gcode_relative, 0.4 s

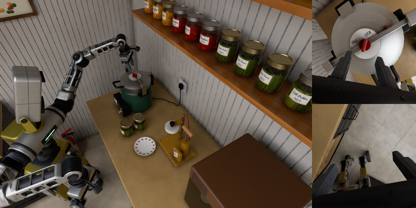R 476 -223 1213, 0 0 -100, 0 -100 0, 110. L 364 595 1267, 15 15 -98, 2 -99 -15, 47. Camera 825 -435 2014, -19 68 -71, 97 26 -1

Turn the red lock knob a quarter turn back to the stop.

T2 G91 G1 X11.7 Y9.6 Z-42.6 A-7.3 B7.2 C-0.3 S29.9
